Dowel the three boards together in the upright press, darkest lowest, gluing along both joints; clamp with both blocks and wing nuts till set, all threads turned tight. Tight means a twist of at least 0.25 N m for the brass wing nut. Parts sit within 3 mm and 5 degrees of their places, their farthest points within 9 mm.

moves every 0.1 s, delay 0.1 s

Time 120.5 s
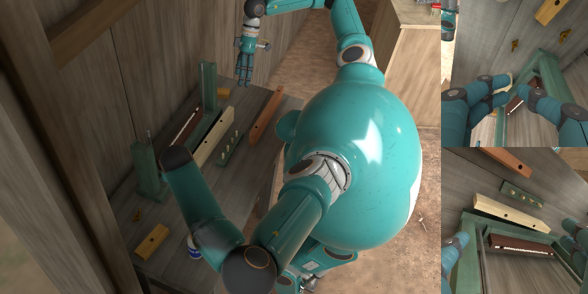C550 R517735528483592464513466407109t500436646i512563647m488563647e599682572 L474728411498591540400497501008t500512643i512487645m488486645e512668318

L515521548491501501500
L517527545493501500500
L518528545494501500500t500503501
L518528545494501499500
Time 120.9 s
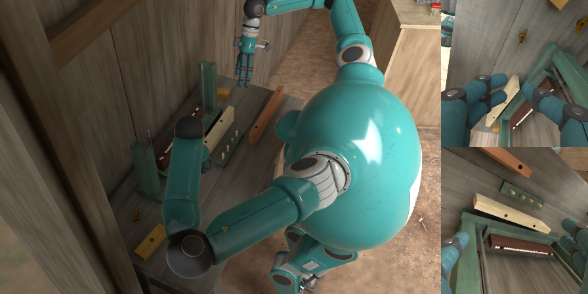C550 R517735528483592464513466407109t500436646i512563647m488563647e599682572 L480736429498596529400497503016t500517645i512484646m488484646e485689337

L518528545494501499500
L518528545493501500500e479519563
L517527545493502500500
L517527546494502500500
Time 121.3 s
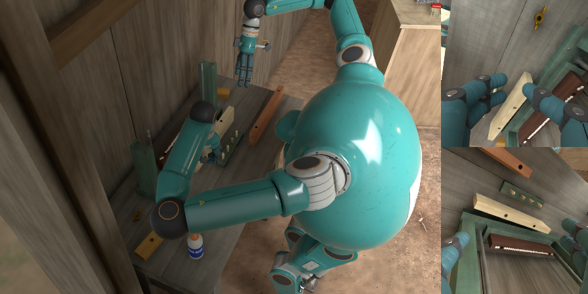C550 R517734528483592464513466407109t500436646i512563647m488563647e599682572 L488750451499598518400498505017t500518645i512484646m488483646e473700363

L518528545494501499500
L517528545494501500500
L517528546494501500500
L516528543494501500500
